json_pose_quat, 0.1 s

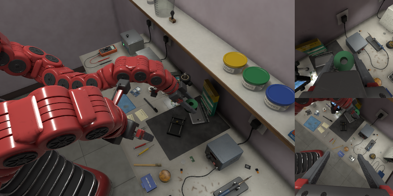R 647 66 489, 8 42 -90, 99 -17 1, 80. L 769 351 292, 59 16 -79, 26 -97 0, 51. Camera 808 -189 975, -26 59 -76, 95 31 -8
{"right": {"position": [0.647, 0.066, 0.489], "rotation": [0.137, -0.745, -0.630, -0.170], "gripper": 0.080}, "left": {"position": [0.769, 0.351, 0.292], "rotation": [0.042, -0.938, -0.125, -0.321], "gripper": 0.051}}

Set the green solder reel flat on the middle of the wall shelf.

{"right": {"rotation": [0.137, -0.745, -0.631, -0.170]}, "left": {"position": [0.760, 0.386, 0.351], "rotation": [0.051, -0.934, -0.153, -0.319], "gripper": 0.041}}
